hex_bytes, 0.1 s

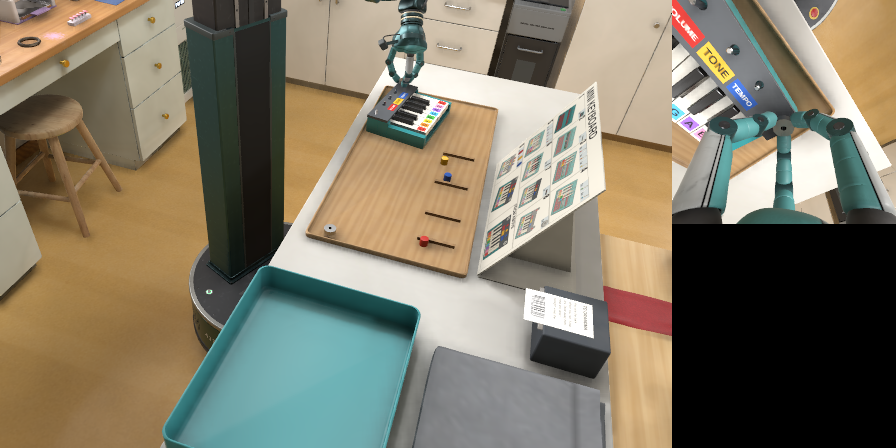R 243 720 1474, 0 100 0, -3 0 100, 19, tips 0 -18 151, 15 9 151, -15 9 151. Base. Camera 1575, 5 65 76, 100 -7 0

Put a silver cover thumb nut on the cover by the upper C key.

8068078028097F3A9BF82800800800800800800800800800800800800
